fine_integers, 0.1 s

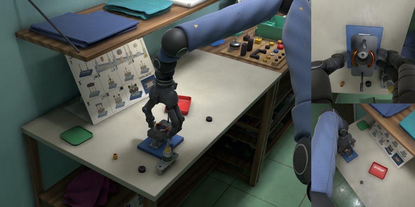R 491 -606 80, 1 0 -100, -79 61 -1, 67, tips 0 -46 177, 15 44 178, -15 45 178. Base. Camera 592 629 904, -5 -86 -50, -100 4 3
49071,-60647,7999,-13809,28179,-87,6737,0,-4554,17685,1517,4415,17833,-1517,4450,17799,0,0,0

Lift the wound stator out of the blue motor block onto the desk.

49111,-60686,7903,-13802,28166,-96,6612,0,-4368,17686,1517,4232,17835,-1517,4266,17800,-2,10,-1
